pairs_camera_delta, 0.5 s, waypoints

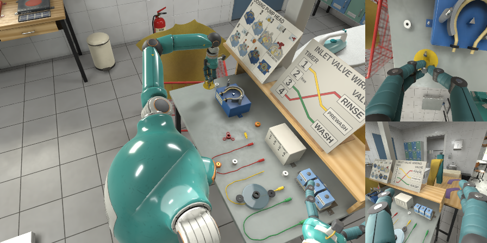R 396 205 638, 67 -52 53, 75 47 -47, 126, tips 0 -75 146, 12 74 147, -12 74 147. L 149 -236 1385, 0 65 76, 40 70 -60, 2, tips 0 10 145, 12 -8 146, -12 -10 147. Base. Camera 1050, -1 -65 -76

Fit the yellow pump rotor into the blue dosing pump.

R: position x=+0 y=+0 z=+1 rotation rx=+0.2 ry=-0.2 rz=+0.0 | L: position x=+105 y=+15 z=-47 rotation rx=+0.0 ry=+1.6 rz=+1.4 grip=-2 thumb thumb_x=+0 thumb_y=-8 thumb_z=-3 index index_x=+0 index_y=+6 index_z=-2 middle middle_x=+0 middle_y=+7 middle_z=-3 | base forward=+0 left=+0 turn_left=+0.0
